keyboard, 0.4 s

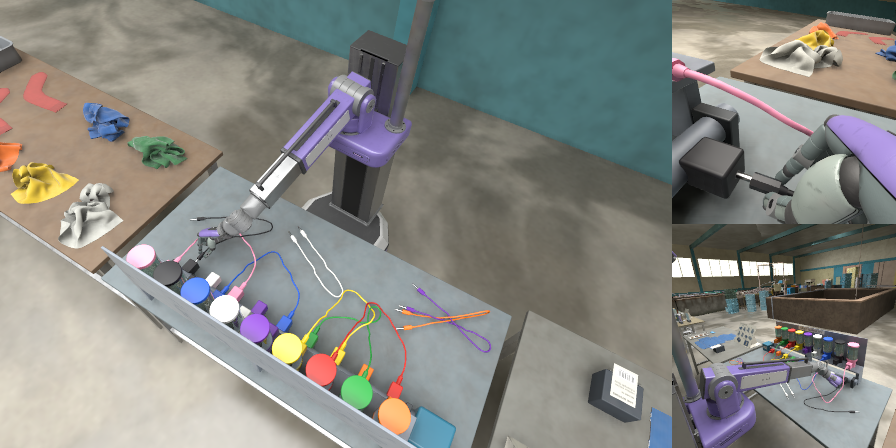R -430 1256 700, -27 86 -44, -86 -1 50, 0, tips 17 38 123, 16 64 123, 7 33 73, -8 29 67, -17 30 59. Base. Camera 1309, 5 83 56, 100 -6 0

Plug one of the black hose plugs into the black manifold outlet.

> f1 w1 k1 q1 j1 thumb -1 -2 1 index 0 1 1 middle 0 1 6 ring 0 0 4 little 0 0 5
